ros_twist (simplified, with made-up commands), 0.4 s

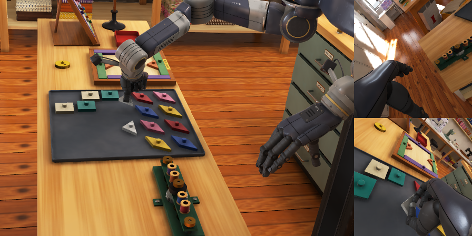R 547 -309 50, -2 -6 -100, -27 -96 6, 2, tips 18 34 106, 18 58 108, 7 43 68, -10 40 61, -21 40 55. L 335 348 251, 0 0 -100, -100 0 0, 96, tips 15 12 123, 21 -106 124, 4 -106 125, -13 -107 122, -28 -104 102. Base. Camera 812 1149 827, -25 -84 -49, -97 23 10

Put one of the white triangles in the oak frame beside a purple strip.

right_twist: {linear: {x: -0.030, y: -0.189, z: 0.024}, angular: {x: 0.00, y: 0.00, z: 0.64}}
right_gripper: {position: 0.000}
right_thumb: {thumb_x: 0.001, thumb_y: 0.003, thumb_z: 0.000}
right_index: {index_x: 0.000, index_y: 0.000, index_z: 0.000}
right_middle: {middle_x: 0.000, middle_y: 0.000, middle_z: -0.004}
right_ring: {ring_x: 0.000, ring_y: 0.003, ring_z: -0.002}
right_little: {little_x: -0.001, little_y: 0.001, little_z: -0.003}
left_twist: {linear: {x: -0.001, y: -0.001, z: 0.000}, angular: {x: 0.00, y: 0.00, z: 0.00}}
left_gripper: {position: 0.096}
left_thumb: {thumb_x: 0.000, thumb_y: 0.000, thumb_z: 0.000}
left_index: {index_x: 0.000, index_y: 0.000, index_z: 0.000}
left_middle: {middle_x: 0.000, middle_y: 0.000, middle_z: 0.000}
left_ring: {ring_x: 0.000, ring_y: 0.000, ring_z: 0.000}
left_little: {little_x: 0.000, little_y: 0.000, little_z: 0.000}
cmd_vel: {linear: {x: 0.000, y: 0.000}, angular: {z: 0.000}}
